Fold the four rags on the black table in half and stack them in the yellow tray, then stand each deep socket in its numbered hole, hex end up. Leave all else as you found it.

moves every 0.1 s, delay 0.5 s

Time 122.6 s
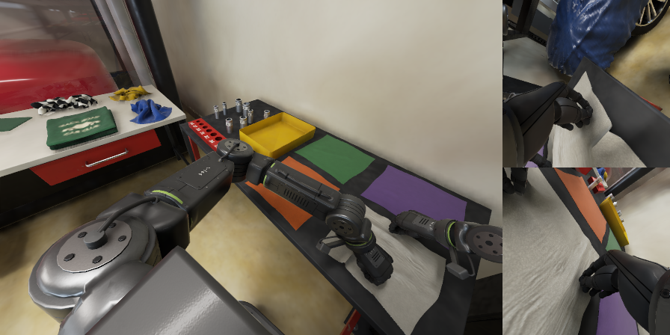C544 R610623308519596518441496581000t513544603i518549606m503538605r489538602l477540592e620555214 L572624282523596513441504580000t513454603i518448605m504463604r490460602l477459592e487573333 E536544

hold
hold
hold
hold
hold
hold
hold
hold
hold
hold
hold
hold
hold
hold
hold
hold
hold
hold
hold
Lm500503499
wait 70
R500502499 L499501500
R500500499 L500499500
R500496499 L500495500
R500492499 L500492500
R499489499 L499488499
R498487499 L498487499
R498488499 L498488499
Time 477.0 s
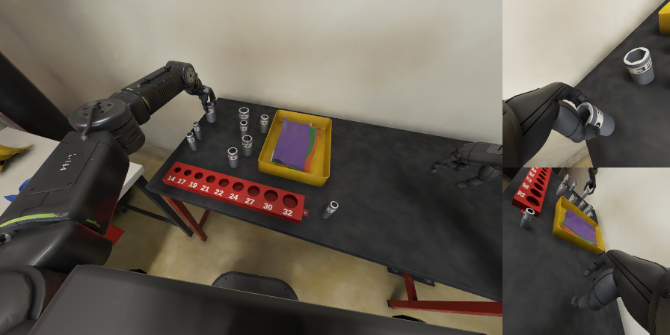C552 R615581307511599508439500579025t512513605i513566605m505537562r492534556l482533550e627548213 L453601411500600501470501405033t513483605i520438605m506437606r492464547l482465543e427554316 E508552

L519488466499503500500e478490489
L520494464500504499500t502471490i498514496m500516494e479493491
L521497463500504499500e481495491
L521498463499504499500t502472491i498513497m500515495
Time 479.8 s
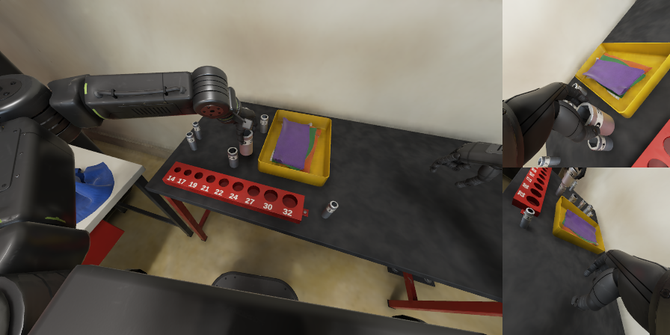C552 R615581307511599508439500579025t512513605i513566605m505537562r492534556l482533550e627549213 L495584343500600500449500414033t513483605i520438605m505437606r492464547l482465543e409540308 E508552

L520498464500504500500e524480505
L520499464500504500500e524481505
L519504466500504500500e525483505
L517510469e527484504
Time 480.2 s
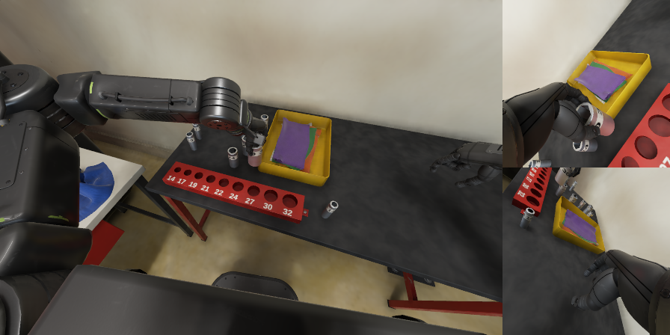C552 R615581307511599508439500579025t512513605i513566605m505537562r492534556l482533550e627549213 L502584332500600500445500416033t513483605i520438605m506437605r492464547l482465543e413536310 E508552

L512521478499502500500e523494505
L506529486e516507507
L502532493e512515507
L499530497e506519507
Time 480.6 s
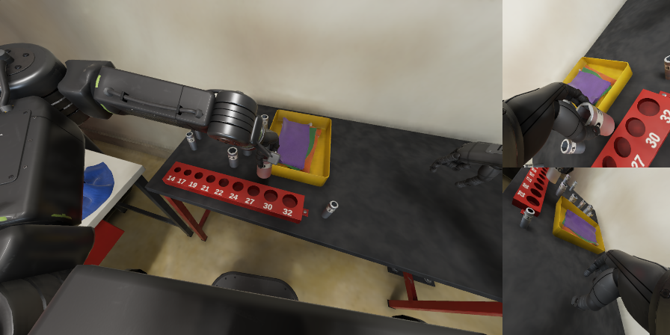C552 R615581307511599508439500579025t512513605i513566605m505537562r492534556l482533550e627549214 L509584321500600500442500419034t513483605i520438605m506437605r492464547l482465543e420531311 E508552

L499524498e506515505
L499518499e503513504
L499511499e503508502
Le501504501
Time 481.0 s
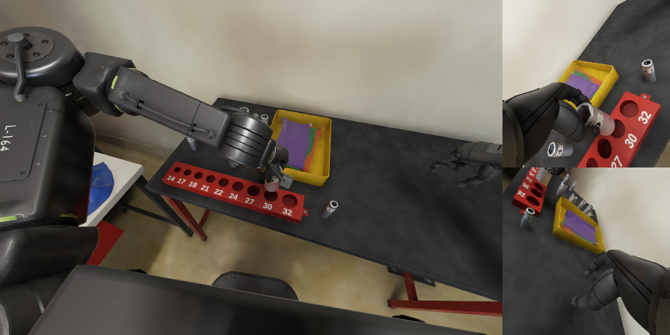C552 R615581307511599508439500579025t512513605i513566605m505537562r492534556l482533550e627549214 L514589314500600500440500420034t513483605i520438605m506437605r492464547l482465543e427528313 E508552

hold
hold
hold
L499499499501500500500
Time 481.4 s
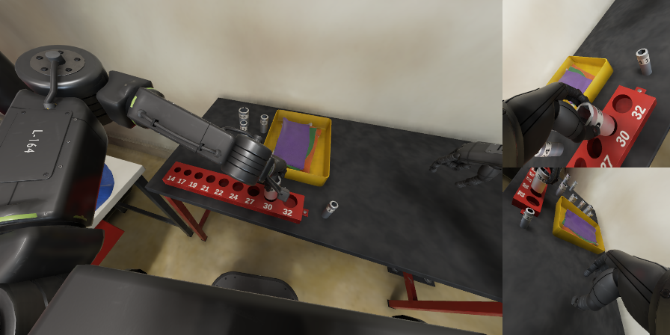C552 R615581307511599508439500579025t512513605i513566605m505537562r492534556l482533550e627549213 L514599313500600499439499420034t513483605i520438605m506437605r492464547l482465543e429534315 E508552

hold
L500500499502500500500
L500500500
hold
L500500500502500500500
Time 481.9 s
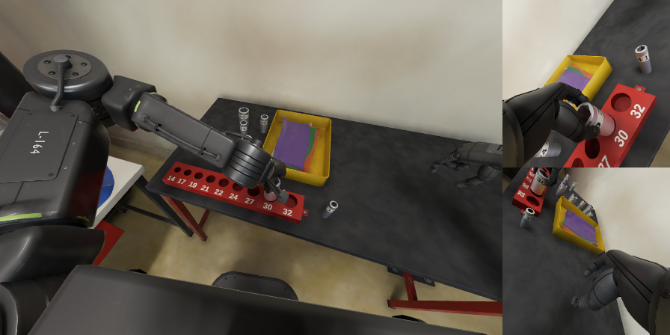C552 R615581307511599508439500579025t512513605i513566605m505537562r492534556l482533550e627549214 L514600313500600499439499420034t513483605i520438605m506437605r492464547l482465543e429535315 E508552

Lt503471490
hold
hold
hold
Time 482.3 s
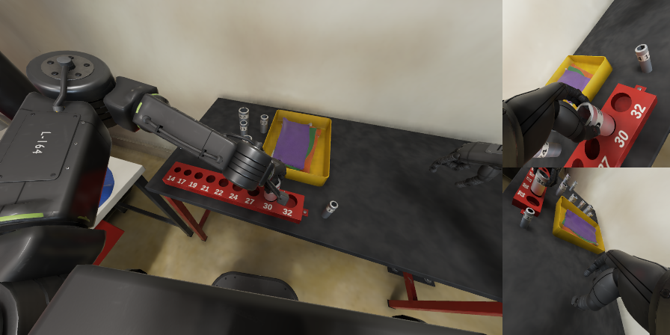C552 R615581307511599508439500579025t512513605i513566605m505537562r492534556l482533550e627549214 L514601313500600501439500420034t513483605i520438605m506437605r492464547l482465543e430535316 E508552

hold
hold
L500500499
L500502499
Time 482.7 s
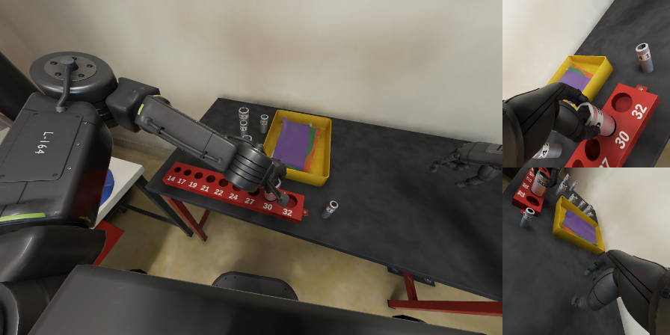C552 R615581307511599508439500579025t512513605i513566605m505537562r492534556l482533550e627549214 L514601313500600502439501420034t513484605i520438605m506437605r492464547l482465543e430535316 E508552

L500503499
L499504499
L499504499
L499505499
L499505499
L499504499
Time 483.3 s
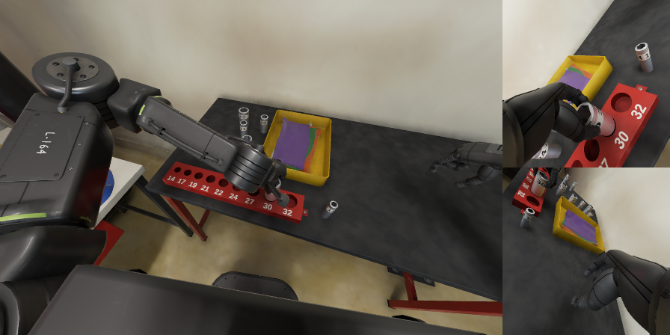C552 R615581307511599508439500579025t512513605i513566605m505537562r492534556l482533550e627549214 L514602313500600502439501420034t514484605i520438605m506437605r492464547l482465543e431536316 E508552

L499504499
L499504499
L499505499
L499505499
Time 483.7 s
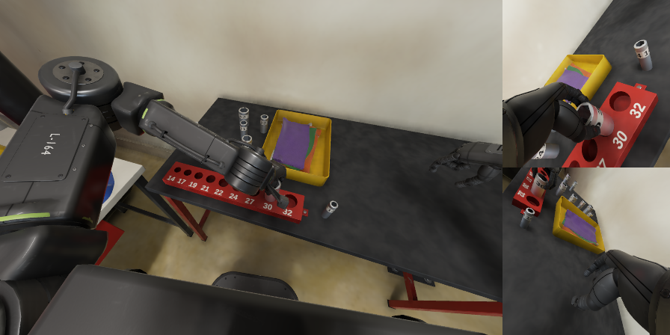C552 R615581307511599508439500579025t512513605i513566605m505537562r492534556l482533550e627549214 L514604313500600502439501420034t514484605i520438605m506437605r492464547l482465543e431537316 E508552

L499505499
L499504499
L499504499
L499504499
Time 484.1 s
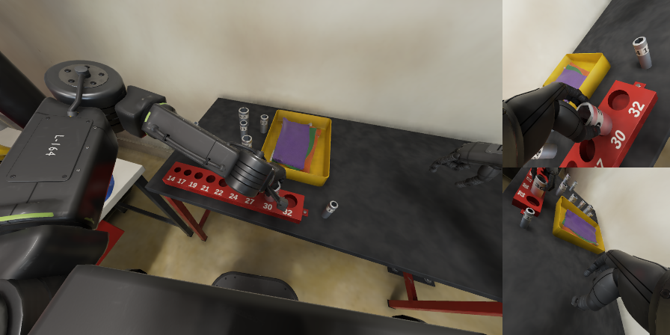C552 R615581307511599508439500579025t512513605i513566605m505537562r492534556l482533550e627549214 L514606313500600502439502421034t514484605i520438605m506437605r492464547l482465543e431539317 E508552

L499504499
L499506499
L499498499
hold
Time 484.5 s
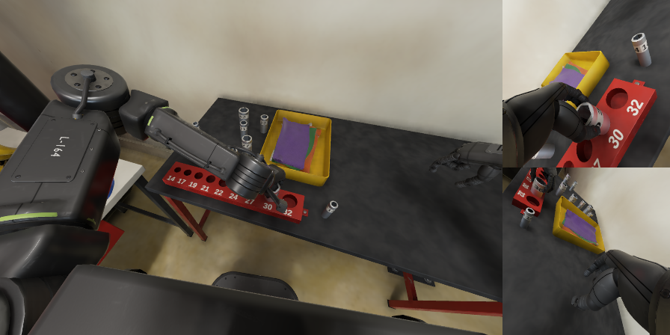C552 R615581307511599508439500579025t512513605i513566605m505537562r492534556l482533550e627549213 L514608313500600502439502420034t514484605i520438605m506437605r492464547l482465543e432540317 E508552

hold
hold
hold
hold
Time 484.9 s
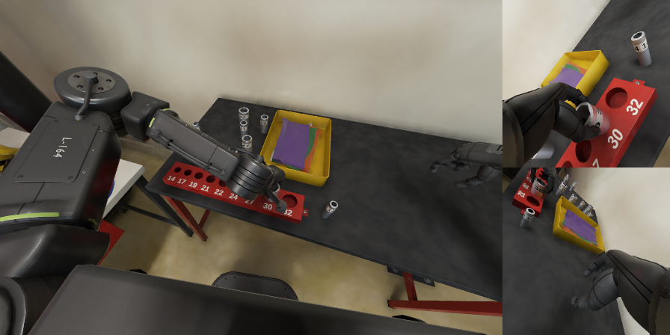C552 R615581307511599508439500579025t512513605i513566605m505537562r492534556l482533550e627549214 L515609314500600503439502420033t513484604i520438605m506437605r492464547l482465543e432541317 E508552

L499500499t501481495i499509498m499510497
Lt500497500i500501500m500502500
Lt500501500i500499500m500499500
Lt500501500i500498500m501499500
Lt500501500i500498500m500498500
Lt500502500i500498500m500498500
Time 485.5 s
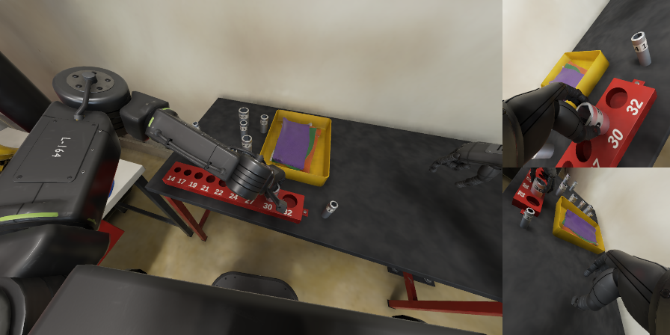C552 R615581307511599508439500579025t512513605i513566605m505537562r492534556l482533550e627549214 L514608313500600502439502420034t513484604i520438605m505437605r492464547l482465543e431541317 E508552

Lt500507500i500495500m500495500r500501501l500500501
Lt500505500m500495500r500501504l500500502
Li499497500m500498500r500501503l500502504
Lt499500500r500502504l500501503
Lr500501504l501502503
Ll501501502
Lt500499500r500499503l501501502
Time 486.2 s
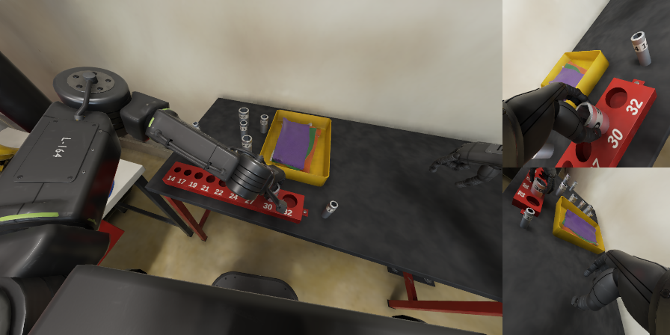C552 R615581307511599508439500579025t512513605i513566605m505537562r492534556l482533550e627549214 L514608313500600502439502420042t513488605i521434605m506433606r492464548l482465543e431541317 E508552

Lr500500502
Ll500500501
Ll500500501
hold
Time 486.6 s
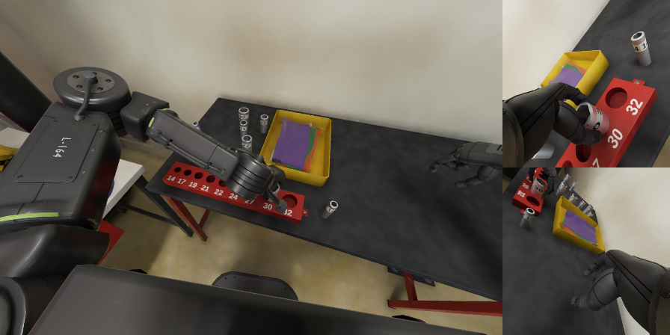C552 R615581307511599508439500579025t512513605i513566605m505537562r492534556l482533550e627549214 L514608313500600502439502420048t513491605i520431605m506431606r492467552l482466547e432541317 E508552

L499497499
L499493499
L499487499
L499481499
L498475502
L495472509
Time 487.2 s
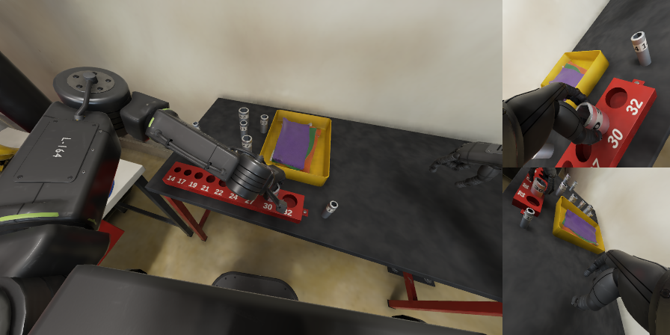C552 R615581307511599508439500579025t512513605i513566605m505537562r492534556l482533550e627549214 L514608313500600502439502420047t513490605i520431605m506431606r492466555l482467550e431541317 E508552

L492473518e483480492
L488480528499501499500
L486487534499502499500
L485494537
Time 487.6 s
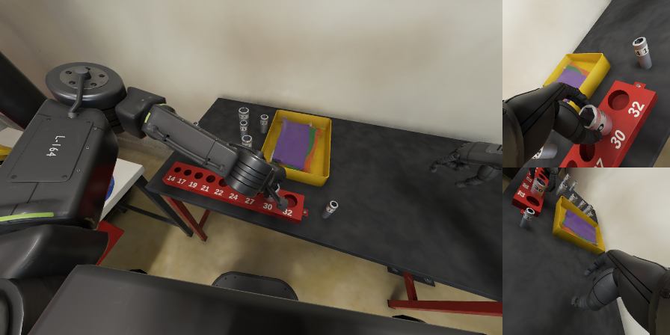C552 R615581307511599508439500579025t512513605i513566605m505537562r492534556l482533550e627549214 L514604313500600502439502420047t513490605i520431605m506431606r492466555l482467550e431539317 E508552

L484497539500502500500t500501500
L484499539500502500500
L484499539500503500500
L484499539e487501495
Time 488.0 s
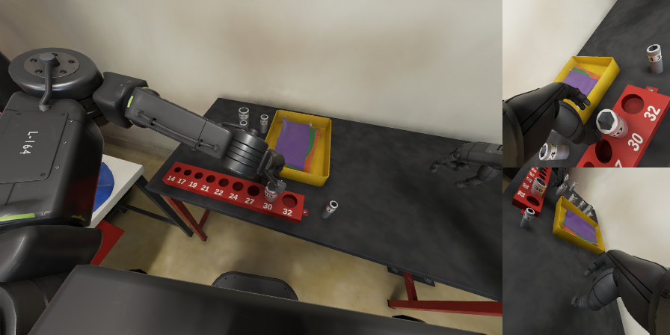C552 R615581307511599508439500579025t512513605i513566605m505537562r492534556l482533550e627549214 L512597319500600502439501421047t513490605i520431605m506431606r492466555l482467550e426534315 E508552

L484499539500502500500i500499500m500499500e490500496
L484499540500502500500e493500497
L484500539500502500500
L484500540500502499500
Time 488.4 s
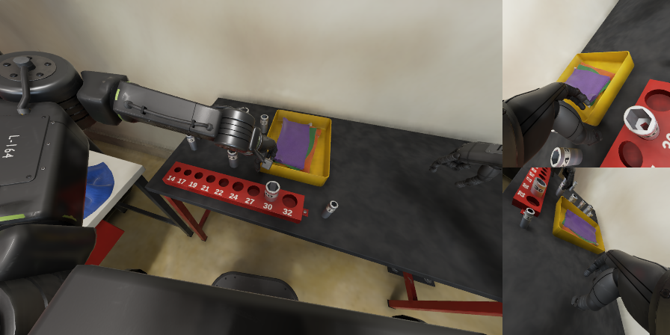C552 R615581307511599508439500579025t512513605i513566605m505537562r492534556l482533550e627549214 L508596330500600501437501422047t512491605i520431605m506431606r492466555l482467550e419534312 E508552

L483500539500502499500t500501500
L484500539500503499500
L484501538
L486504534
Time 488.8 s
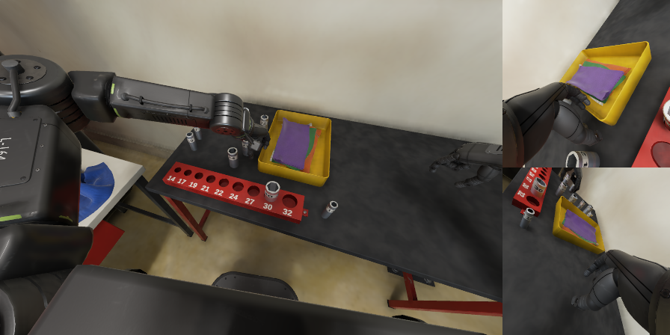C552 R615581307511599508439500579025t512513605i513566605m505537562r492534556l482533550e627549214 L503596344500600500435500424048t512491605i520430605m506430606r492466555l482467550e416535311 E508552

L488506528
L491507521
L493506515
hold
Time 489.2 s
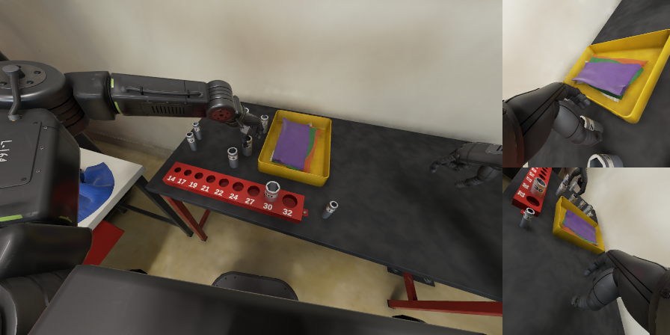C552 R615581307511599508439500579025t512513605i513566605m505537562r492534556l482533550e627549213 L498596356501600499433500426049t512491605i520430605m506430606r492466555l482467550e414536310 E508552

hold
hold
hold
L499502499e503498501
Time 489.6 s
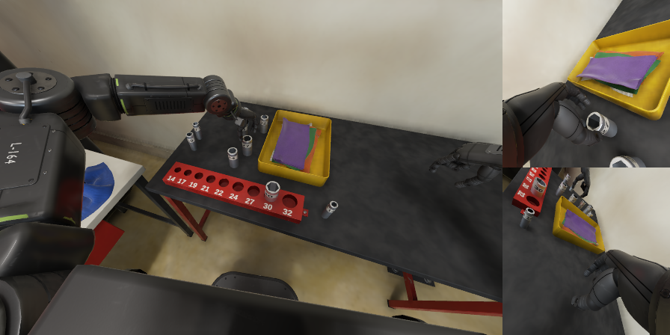C552 R615581307511599508439500579025t512513605i513566605m505537562r492534556l482533550e627549213 L495598365501600499432500426049t512492605i520430605m506430606r492466555l482467550e415539311 E508552

L499505499
L499508499
L499512499
L499515499
L499518499500500501500
L499519499
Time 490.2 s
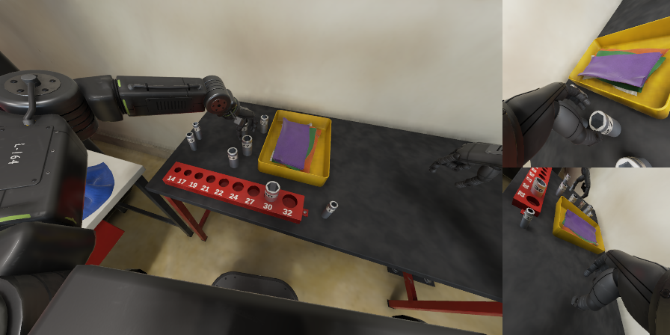C552 R615581307511599508439500579025t512513605i513566605m505537562r492534556l482533550e627549213 L494599367501600500432500426049t512492605i520430605m506430606r492466555l482467550e415540311 E508552

L499517499
L499514499
L499511499
hold
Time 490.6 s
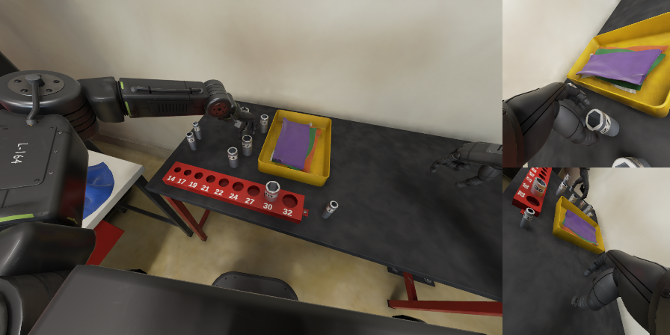C552 R615581307511599508439500579025t512513605i513566605m505537562r492534556l482533550e627549213 L494602367501600500432500426049t512492605i520430605m506430606r492466555l482467550e416540312 E508552

hold
hold
hold
L500500498t500498500i500502500m500503500
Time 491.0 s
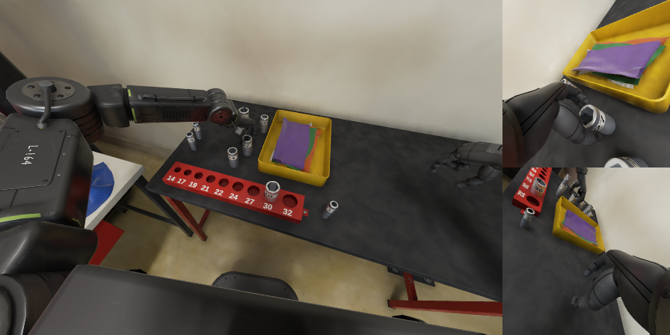C552 R615581307511599508439500579025t512513605i513566605m505537562r492534556l482533550e627549213 L494608367500600500432499426049t512492605i520430605m506430606r492466555l482467550e416543312 E508552

Lt500495500
L500499497t501483498i500508499m499508498r500500498l500499499
Lt500497500i500504500m500504500r500499500l501500500
Lt501492499i500505500m500506499
Lt500503500i500500501m500501500r500500501l500500501
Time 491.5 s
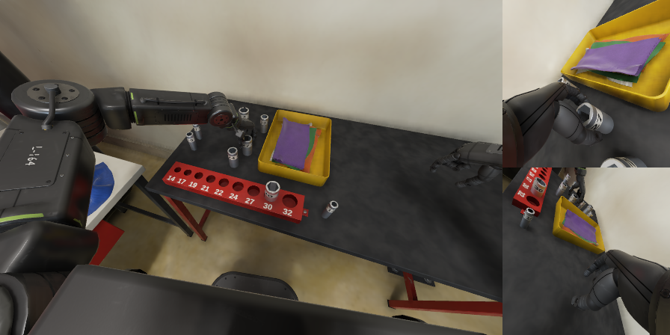C552 R615581307511599508439500579025t512513605i513566605m505537562r492534556l482533550e627549213 L494610367500600500432499426049t512492605i520430605m506430606r492466555l482467550e417544313 E508552

Lt500499500i500502500m500499500
Lt500495499i500503499m500503499
L499500499t501480496i499510498m500510498r500500498l500500498
Lt503470490i499516496m499516495
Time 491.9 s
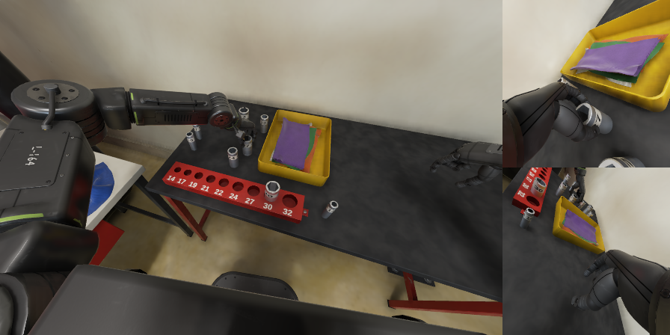C552 R615581307511599508439500579025t512513605i513566605m505537562r492534556l482533550e627549213 L495610366500600500432499426035t513483604i520436605m505435605r492466555l482467549e417544313 E508552

Lt502478494i499512498m500512497r500500497l501500498
Lt502476492i499513497m500514496l501499498
Lr500500498
Lr500500498l500500498
Lr500500498l500500498
hold
Lr500500498l500500498
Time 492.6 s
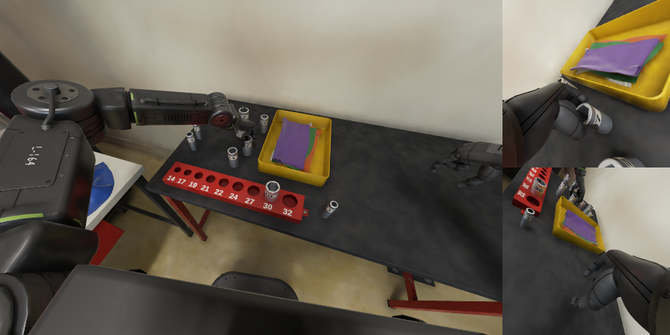C552 R615581307511599508439500579025t512513605i513566605m505537562r492534556l482533550e627549214 L495610366500600500432500426030t513481604i520438605m505437605r492466553l482467548e417544313 E508552

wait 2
L499495499r500499498l500499499
L499491499
L499483499
L500476499t502472490i498515496m499515495r499499499l500499499e499487498
L499469499t503469488i498516496m499517494e498484497
L499463499t503466485i497518495m499519493e499482497
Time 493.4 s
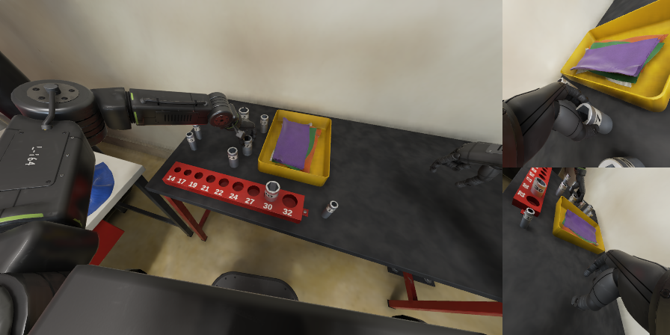C552 R615581307511599508439500579025t512513605i513566605m505537562r492534556l482533550e627549214 L495610366500600500432499426030t513480604i520439605m506437605r492466549l482466544e417544313 E508552

L499460498r500499499e496482495
L500459495i498518495e497482495
L500461491e495483494
L501463486e495484494
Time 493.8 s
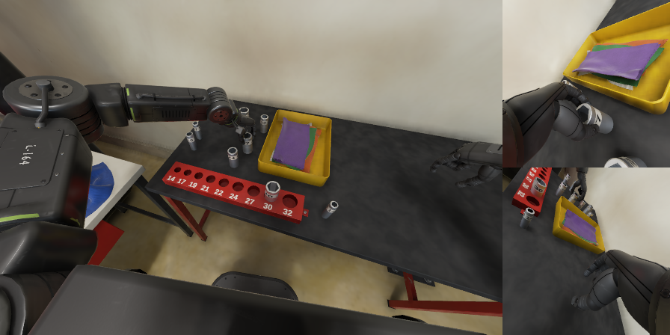C552 R615581307511599508439500579025t512513605i513566605m505537562r492534556l482533550e627549213 L495605366500600500432500426030t513480604i520439605m505437605r492465547l482465543e416542312 E508552

L501471479501501500500e493485493
L502479471
L503488466500502500500t503468486i497517495m500518493
L503493462
